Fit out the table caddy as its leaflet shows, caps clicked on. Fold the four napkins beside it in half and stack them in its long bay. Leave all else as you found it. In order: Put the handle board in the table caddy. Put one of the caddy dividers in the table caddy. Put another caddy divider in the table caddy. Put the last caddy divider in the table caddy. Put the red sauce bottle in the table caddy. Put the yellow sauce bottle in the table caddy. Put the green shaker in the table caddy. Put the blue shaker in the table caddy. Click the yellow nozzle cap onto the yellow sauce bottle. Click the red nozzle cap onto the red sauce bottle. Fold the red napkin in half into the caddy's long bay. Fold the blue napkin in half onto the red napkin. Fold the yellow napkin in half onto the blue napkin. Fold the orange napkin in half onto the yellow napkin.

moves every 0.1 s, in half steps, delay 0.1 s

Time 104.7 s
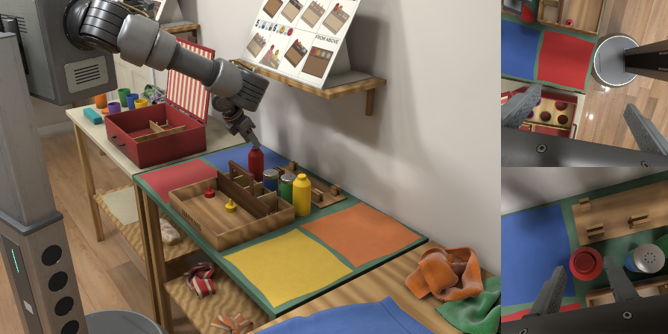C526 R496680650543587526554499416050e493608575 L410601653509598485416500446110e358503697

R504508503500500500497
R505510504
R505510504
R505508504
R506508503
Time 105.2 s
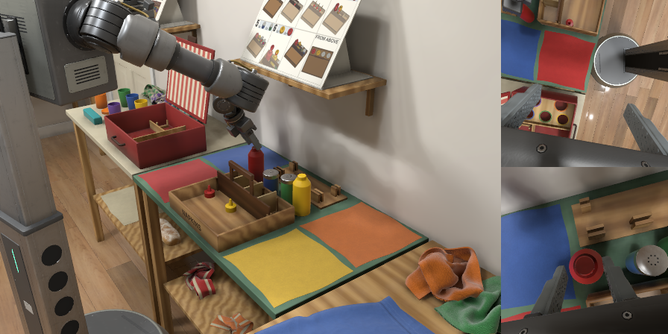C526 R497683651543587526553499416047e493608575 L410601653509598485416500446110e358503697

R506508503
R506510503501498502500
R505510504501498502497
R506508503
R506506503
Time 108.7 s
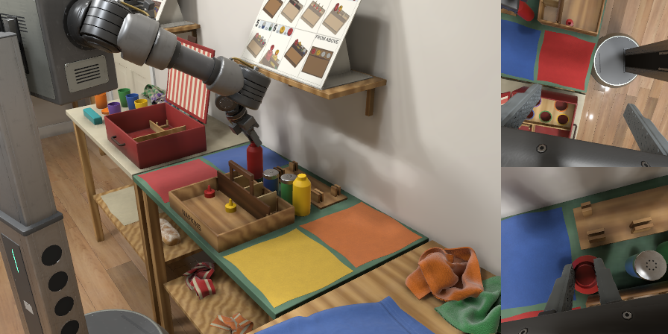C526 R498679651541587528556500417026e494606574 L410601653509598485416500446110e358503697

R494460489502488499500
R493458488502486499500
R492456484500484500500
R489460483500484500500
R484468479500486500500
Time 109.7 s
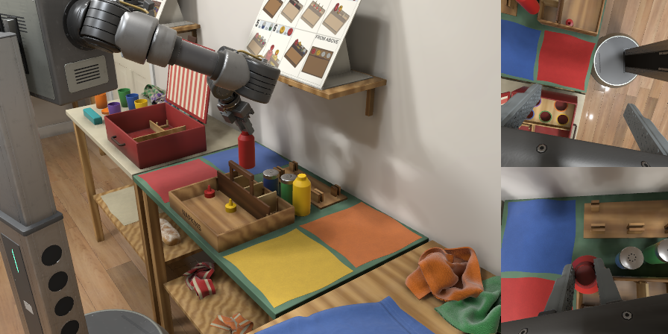C526 R490665641534586537574501432026e501597563 L410601653509598485416500446110e358503697

R463502470500490500500e502500483
R463506472500490500500e499506485
R470510477500492500500
R477512483500494500500
R486512491
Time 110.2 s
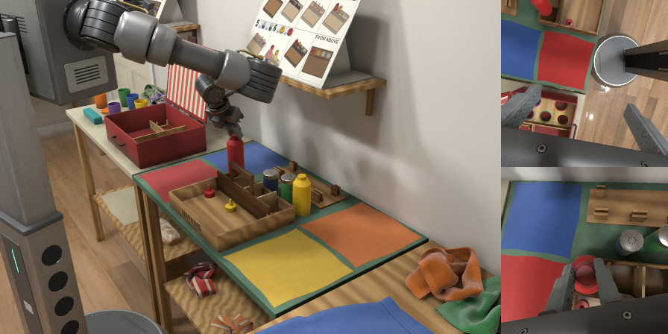C526 R481667634531586540579501439026e501599559 L410601653509598485416500446110e358503697

R495512496
R500506500
R500502500
hold
hold
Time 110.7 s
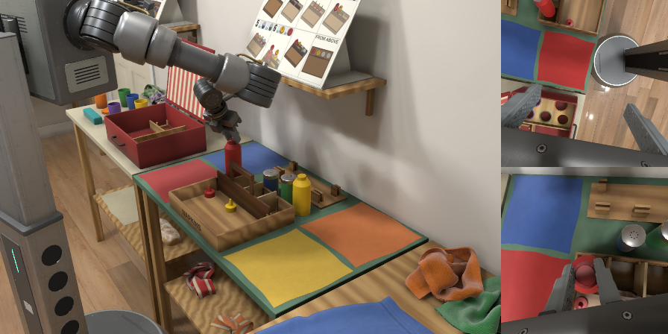C526 R480669633530586540580501439026e500600558 L410601653509598485416500446110e358503697

R500504500
R500512500
R499524498
R499532498
R499538498
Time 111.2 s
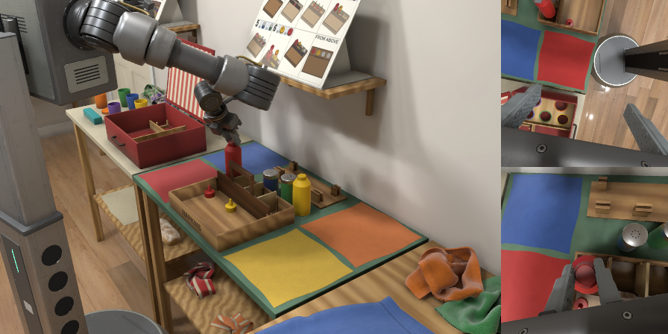C526 R480673633530586540580501439026e499603556 L410601653509598485416500446110e358503697

R499536498
R499528498
R499518498
R500508500
hold
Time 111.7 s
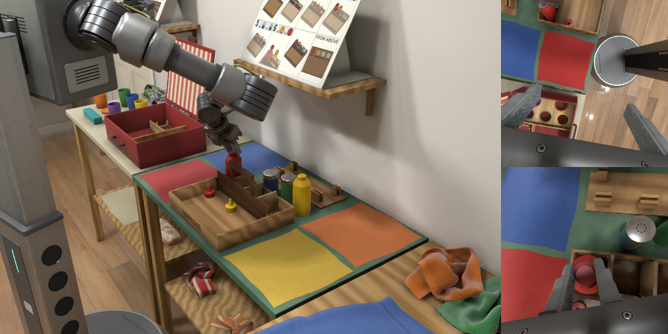C526 R481680633530586540580501439026e497607552 L410601653509598485416500446110e358503697

hold
hold
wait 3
R497502499
R497506499
R499508498
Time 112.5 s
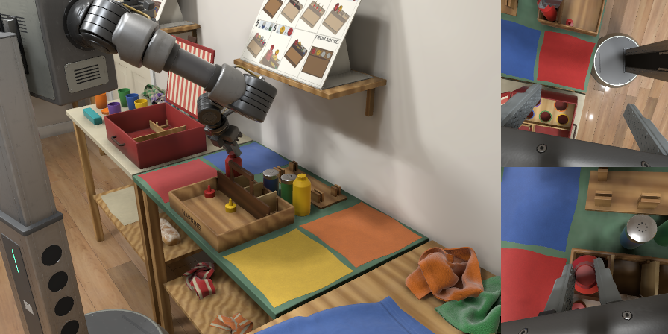C526 R480681633530586540580501439026e497607552 L410601653509598485416500446110e358503697

R500508500
R500510500
R500510500
R499508498
R499498498
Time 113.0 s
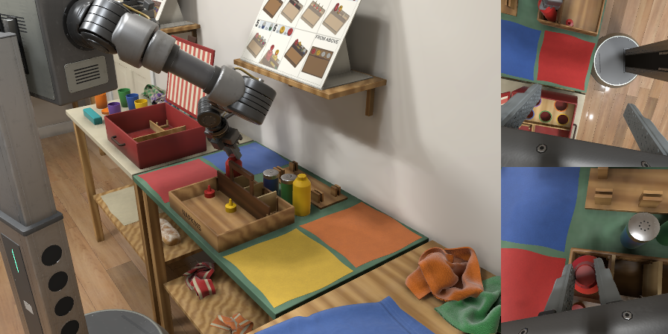C526 R480683633530586541580501439026e496608552 L410601653509598485416500446110e358503697

hold
hold
hold
hold
hold
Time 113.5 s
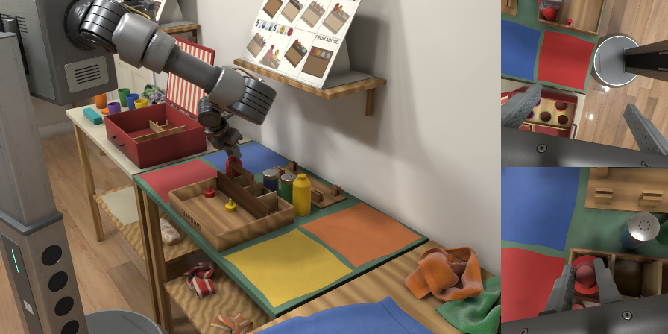C526 R481683633530586540580501439026e496608552 L410601653509598485416500446110e358503697

R499500498499500498520
hold
hold
hold
hold
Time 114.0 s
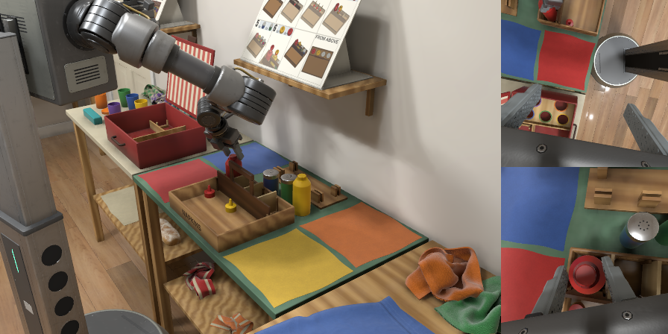C526 R480683633531586540580500439046e496608552 L410601653509598485416500446110e358503697

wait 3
R498488501
R500476500500500500504
R509468495
R520468487500502500500
R541478474500504500500
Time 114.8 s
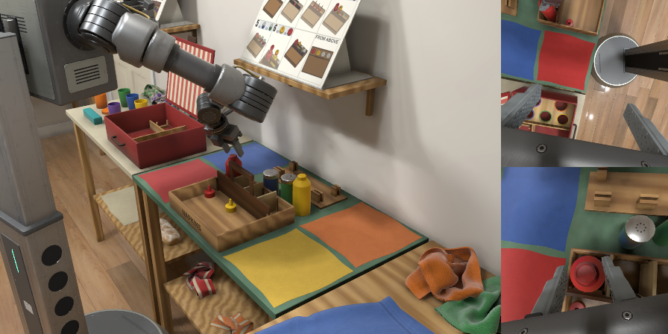C526 R482678632531586540580500439050e498605551 L410601653509598485416500446110e358503697

R559490462500506500500
R570496453500508500500
R571498451500508500500
R569498452500508500500e507466444
R569498452499506498500
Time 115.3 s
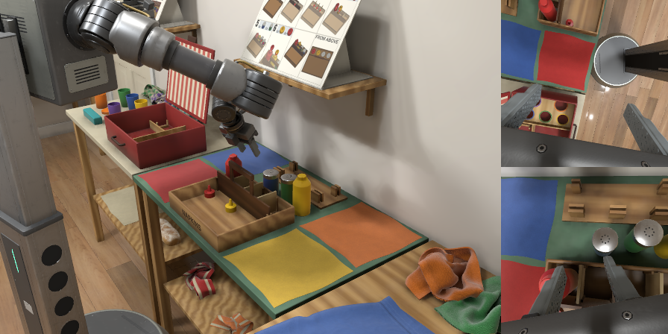C526 R497676622533587538576500435050e500598536 L410601653509598485416500446110e358503697

R567502451499506498500
R563506448500506500500
R563508444500506500500
R562508442500506500500
R563508444500506500500
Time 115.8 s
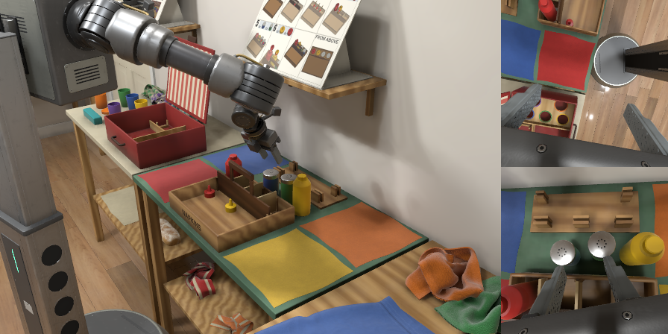C526 R514677608535587536572499431050e500591523 L410601653509598485416500446110e358503697

R559508446500506500500
R555508450500506500500
R545508458500506500500
R534504471
R523502479
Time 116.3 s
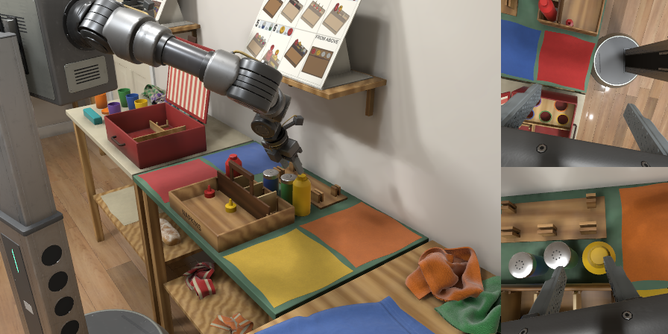C526 R528680596537587534568500427050e498587516 L410601653509598485416500446110e358503697

R512500489
R504500495500502500500
hold
hold
R498500501
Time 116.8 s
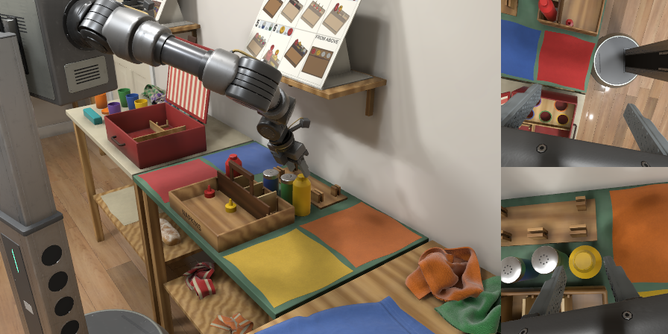C526 R531680594537587534568500426050e498587515 L410601653509598485416500446110e358503697

hold
R498500501
R498500501
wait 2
R501502502
R502504504
R505508504500500500497
R505508504e503502510
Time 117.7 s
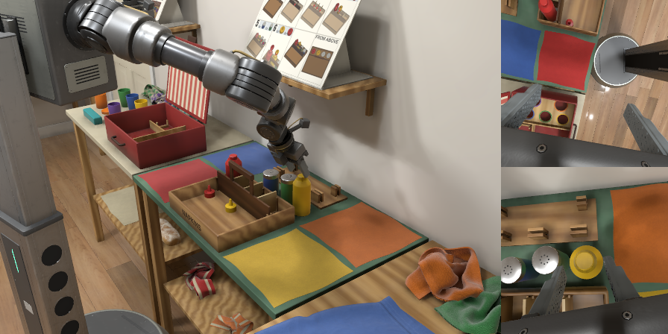C526 R531681594537587534568500426050e498588516 L410601653509598485416500446110e358503697

R506508506e504502512
R506508506
R506508506
R505508504
R506508506
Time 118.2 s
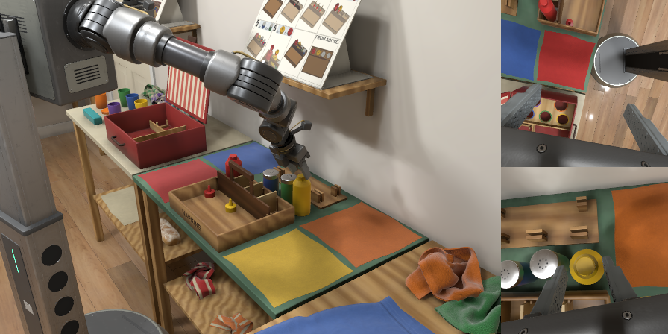C526 R532683596537587534568500426047e499589519 L410601653509598485416500446110e358503697

R506510506500500500497
R506508506
R505508504
R505506504
hold
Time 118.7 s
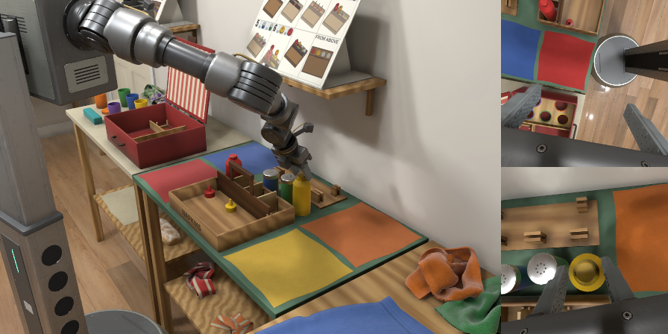C526 R534685597537587534568500426044e499591521 L410601653509598485416500446110e358503697

hold
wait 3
R501498497
hold
hold
hold
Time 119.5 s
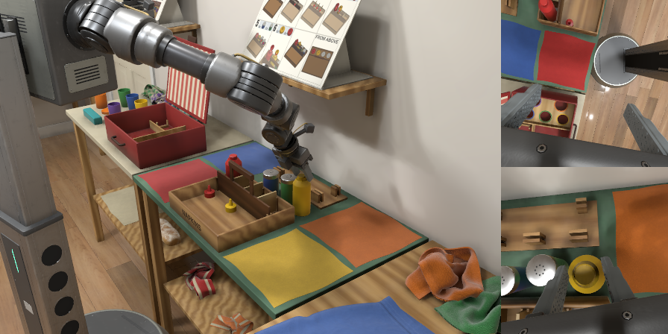C526 R534685597537587534568500426044e499591520 L410601653509598485416500446110e358503697

R498500501500500500493
hold
hold
R500500500500500500493
hold
R500500500500500500493
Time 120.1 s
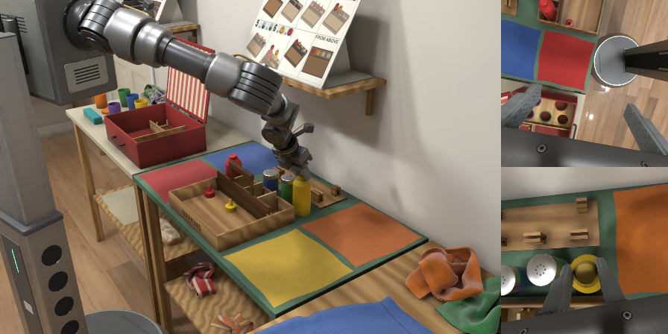C526 R534685597537587534568500426031e499591520 L410601653509598485416500446110e358503697

hold
R500500500500500500493
hold
hold
R500500500500500500504
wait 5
R499492498
R497484499
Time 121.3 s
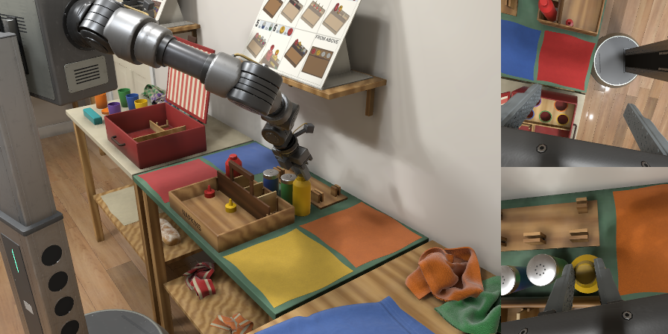C526 R534685597537587534568500426027e499590520 L410601653509598485416500446110e358503697

R497470499
R493462499
R489452497
R486444496
R486442496
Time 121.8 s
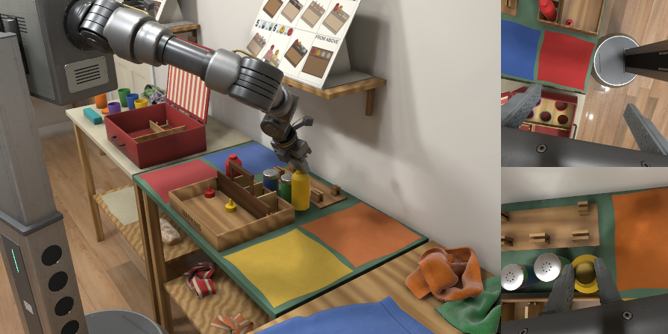C526 R532677596537587533568500426027e499585517 L410601653509598485416500446110e358503697

R486446499
R482450500
R478454501
R466466504500498500500
R456478510500496500500
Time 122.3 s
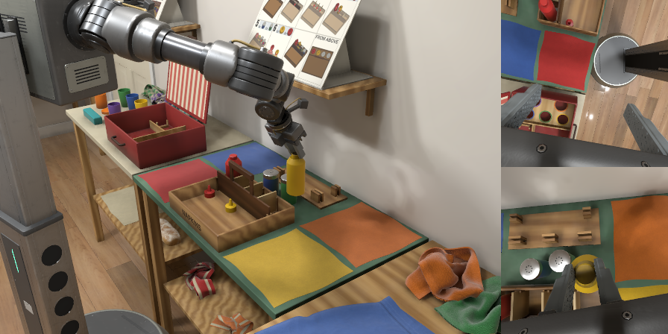C526 R528664596537587534568500426027e499580514 L410601653509598485416500446110e358503697

R449486511500494500500
R446488513
R446488513500496500500
R448490517500496500500
R453492523500496500500e509506525
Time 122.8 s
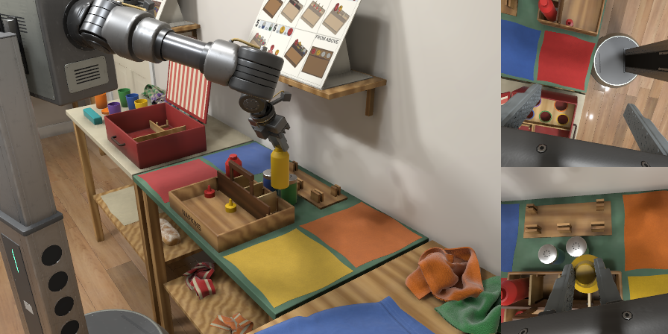C526 R515661599536587535571500429027e500581515 L410601653509598485416500446110e358503697

R455496531500496500500e512510535
R458498536500496500500
R459500538500496500500
R457498539500496500500
R459498538502496499500
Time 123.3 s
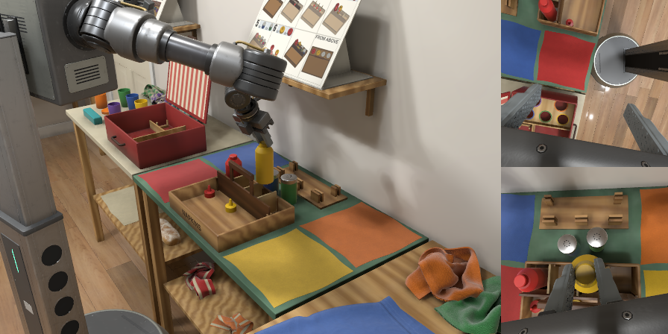C526 R504660607534587536573499432027e502585526 L410601653509598485416500446110e358503697

R459498538502496499500
R460502535500496500500
R463508529500496500500
R470516520
R479516511500498500500
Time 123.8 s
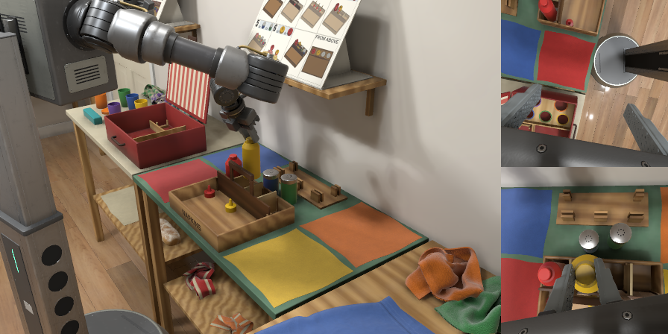C526 R494662616534586537575499434027e503591538 L410601653509598485416500446110e358503697

R486512508
R492506502500498500500
hold
hold
hold
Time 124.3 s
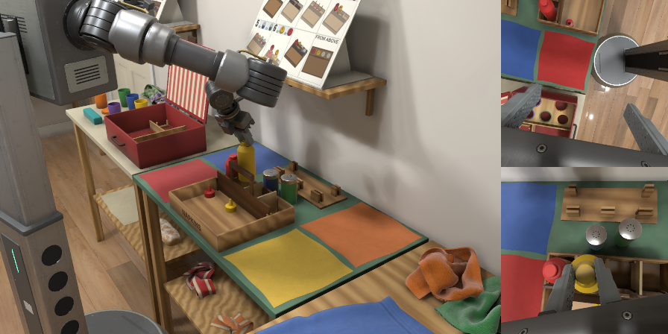C526 R491664617533587538576499435027e503593539 L410601653509598485416500446110e358503697

R500502500
R500508500
R500516500
R498522501
R497530499
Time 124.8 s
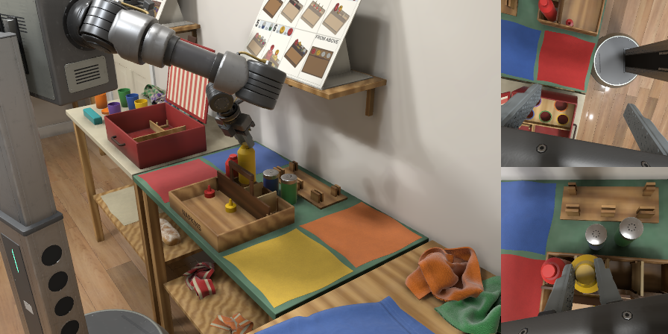C526 R491668617533587538576499435027e502595538 L410601653509598485416500446110e358503697

R499534498
R499536498
R499534498
R497532499
R498526501e496508497
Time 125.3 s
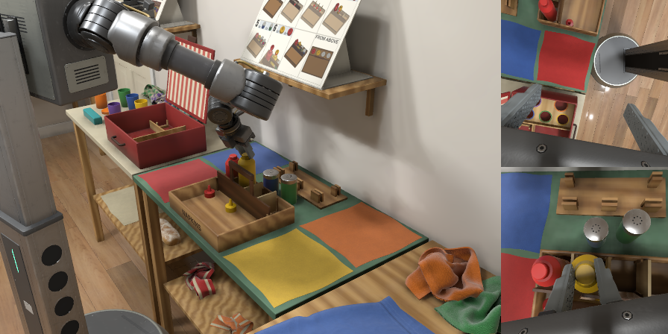C526 R491677617533586538576499435027e499600535 L410601653509598485416500446110e358503697

R498520501
R500512500
hold
R499500498
hold
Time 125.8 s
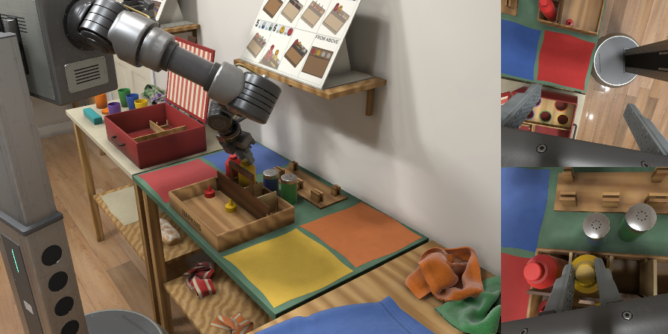C526 R491681617533587538576499435027e499601535 L410601653509598485416500446110e358503697

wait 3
R500502500
R500506500
R497508499
R497508499
R499508498
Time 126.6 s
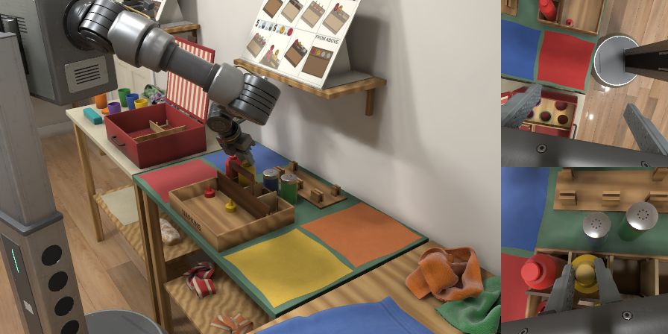C526 R491682617533586538576499435027e498602535 L410601653509598485416500446110e358503697

R499510498
R499508498
R499498498
hold
hold
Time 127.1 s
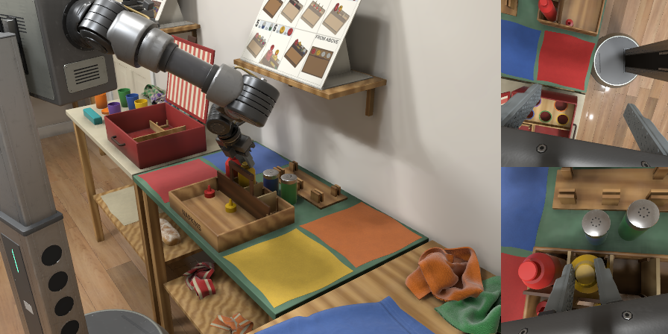C526 R491683617533586538576499435027e498602534 L410601653509598485416500446110e358503697

hold
R498498501
hold
R498500501500500500519
hold
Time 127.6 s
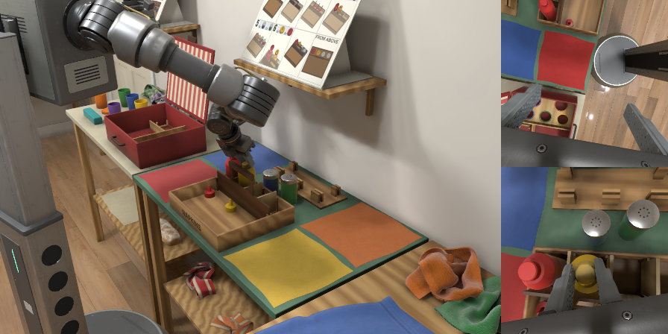C526 R491683617533586538576499435027e498602534 L410601653509598485416500446110e358503697

hold
hold
hold
hold
R499490498
R500480500500500500505
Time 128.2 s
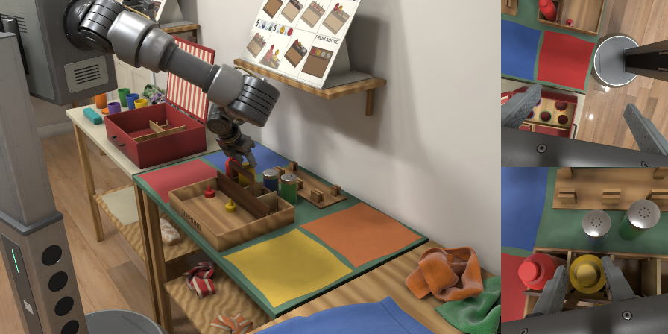C526 R491683617533587538576499435046e498602534 L410601653509598485416500446110e358503697

R504472500
R510470497500500500510
R528478492
R544492488499500503508
R557504483
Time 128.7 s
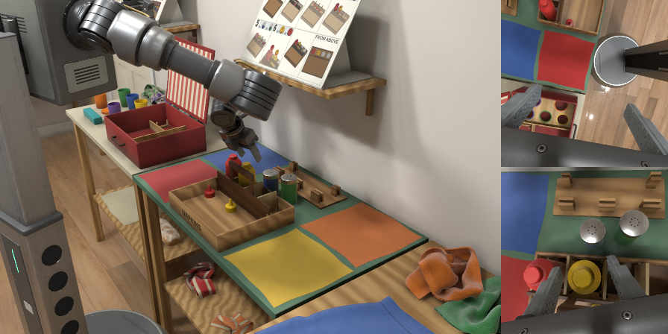C526 R496677616532587538576500435067e499598532 L410601653509598485416500446110e358503697

R562510481499500503505
R561514483497500504500
R559520487496502505500
R556526491493504504500
R554532494492504506500
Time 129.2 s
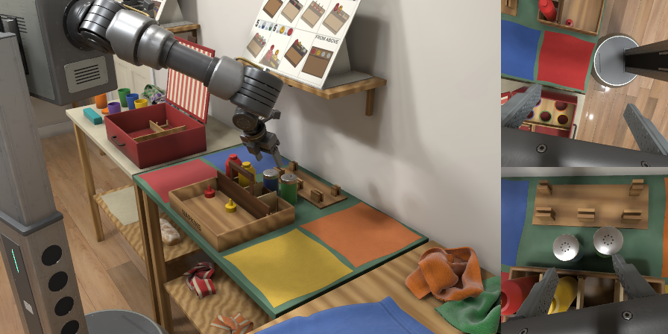C526 R512682612530589535575500434072e500595529 L410601653509598485416500446110e358503697

R548530497492502506500
R541526496494502506500
R529518496495502503500
R519512497496502502500
R509504500
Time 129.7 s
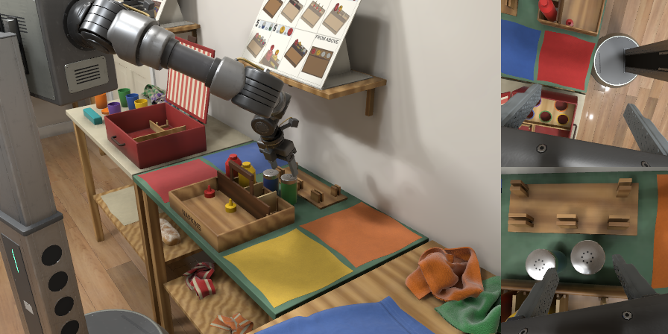C526 R521688611526592529574500433072e500597534 L410601653509598485416500446110e358503697

hold
hold
R500500500
hold
R501506502e504496507
R502510504498500501497e503498510
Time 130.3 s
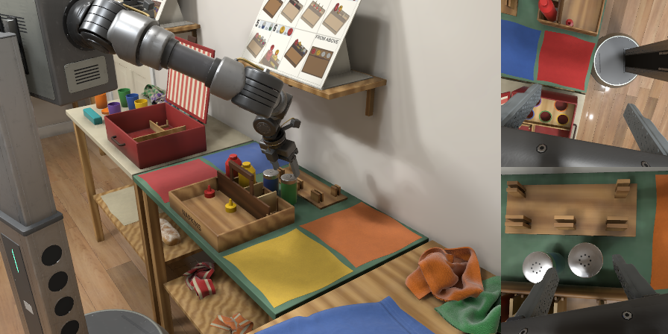C526 R522688611526592529574500433072e500597534 L410601653509598485416500446110e358503697

R504510503
R504510503
R504510503498500501500
R502510504
R504510503
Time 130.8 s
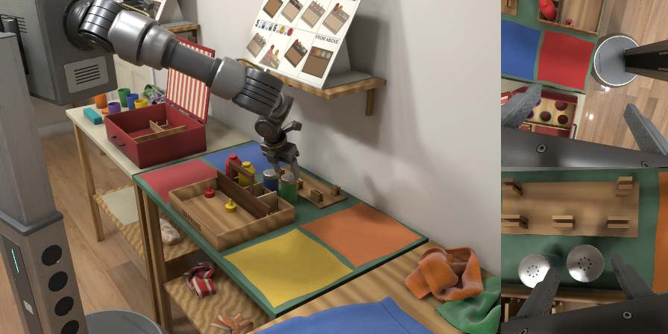C526 R523691612525593528574500433069e500598537 L410601653509598485416500446110e358503697

R502512504
R504510503499500503500
R504510503
R504510503
R502512504498500501500
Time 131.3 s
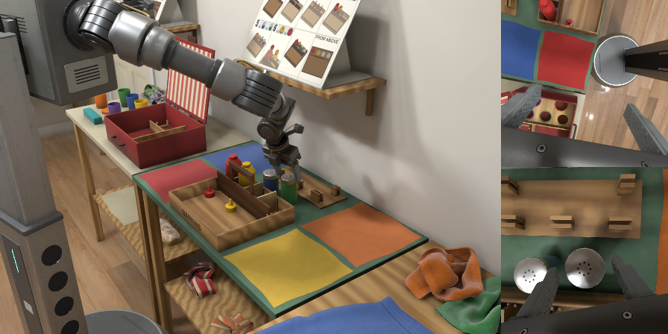C526 R524694613524593527574500433069e500600539 L410601653509598485416500446110e358503697

R502510504
R504508503
R503506501
hold
hold
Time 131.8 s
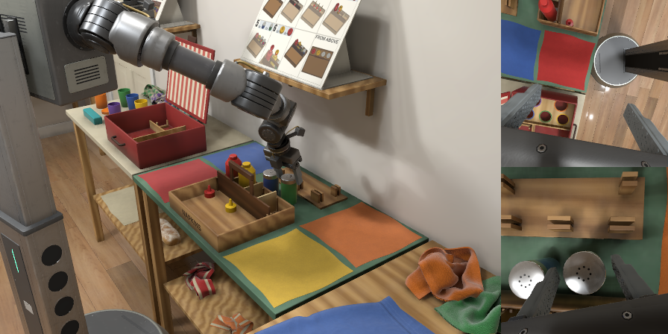C526 R525696613524593527574500433069e500601540 L410601653509598485416500446110e358503697

R500498500500502500493
hold
R498500501500500500500
R498500501500500500493
hold
R500500500500500500493
